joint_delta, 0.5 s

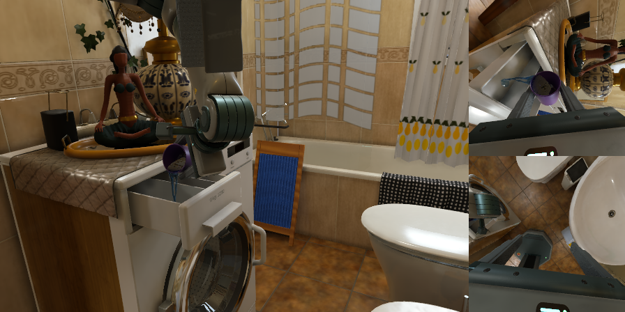R joints 89 35 -79 124 95 -99 89, 483 -129 1100, 0 0 -100, 0 -100 0, 128. L joints 84 15 -131 92 -93 108 95, 493 299 877, -22 84 -49, -10 48 87, 60. Torso joints 787. Camera 430 -424 1100, 23 93 -29, 97 -26 -4

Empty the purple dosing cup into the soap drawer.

R500500500500499500500500 L489496503495514516731483 T501
